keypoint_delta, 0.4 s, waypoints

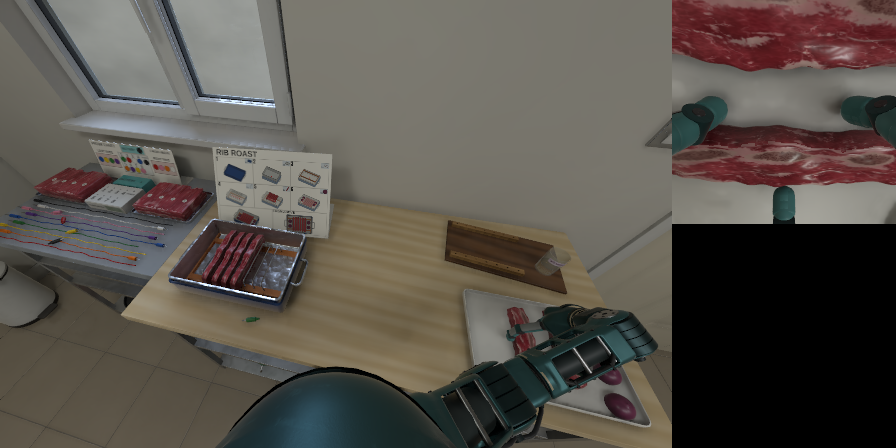R 516 675 206, -12 99 2, -65 -7 -75, 90, tips 0 -53 152, 46 27 152, -46 27 152. Base. Head 0 47. Camera 699, 0 73 68, 100 0 0

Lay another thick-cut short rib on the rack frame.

R500500500489499487511501513t500511500i491495500m509495500 B500500500
